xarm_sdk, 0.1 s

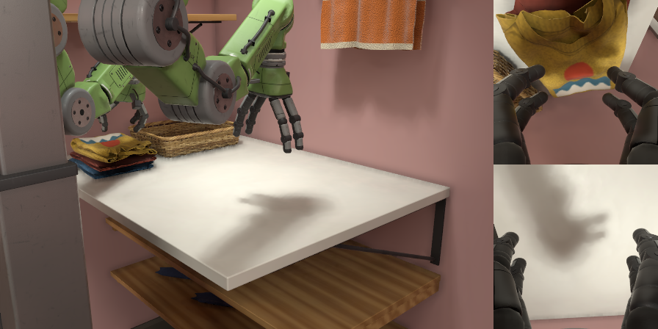R 385 -69 962, 0 7 -100, -1 100 7, 126, tips 18 -74 147, 18 74 147, -18 74 147, -18 -74 147. L 317 434 932, 0 50 -86, -97 21 13, 71, tips 18 44 147, 18 -43 147, -18 -43 147, -18 43 146. Base. Camera -351 -797 1193, 66 70 -27, 73 -68 -1
right.set_servo_cartesian([385.3, -68.6, 961.9, 176.0, 0.1, -179.6])
right.set_gripper_position(850)
right.move_thumb(18.0, -74.1, 146.8)
right.move_index(18.4, 74.2, 146.9)
right.move_middle(-18.4, 74.2, 146.9)
right.move_ring(-18.4, -74.1, 146.8)
left.set_servo_cartesian([317.3, 434.3, 932.5, 171.7, 29.2, -106.4])
left.set_gripper_position(477)
left.move_thumb(18.4, 43.5, 146.9)
left.move_index(18.4, -43.3, 146.7)
left.move_middle(-18.4, -43.5, 146.5)
left.move_ring(-18.4, 43.2, 146.5)
base.move(0.0, 0.0, 0.0)

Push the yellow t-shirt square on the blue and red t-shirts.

right.set_servo_cartesian([385.4, -68.3, 961.9, 176.0, 0.1, -179.6])
right.move_thumb(18.0, -75.1, 146.7)
right.move_index(18.4, 74.1, 147.0)
right.move_middle(-18.4, 74.1, 147.0)
left.set_servo_cartesian([317.5, 420.2, 931.7, 175.0, 28.8, -99.8])
left.set_gripper_position(480)
left.move_thumb(18.4, 43.8, 146.9)
left.move_index(18.4, -43.6, 146.7)
left.move_middle(-18.4, -43.8, 146.5)
left.move_ring(-18.4, 43.5, 146.5)
